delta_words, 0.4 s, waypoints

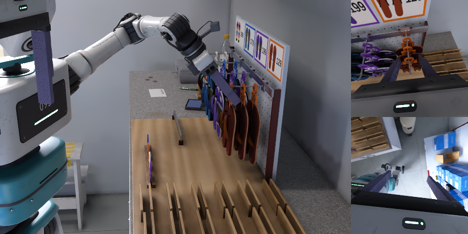R -231 228 612, 0 100 0, -28 0 -96, 128. L 170 391 1186, 64 76 7, 11 0 -99, 62. Base. Camera 1572, 0 36 93, 100 -1 0

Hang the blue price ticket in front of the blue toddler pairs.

L left 61 up 73 near 6 B499500501
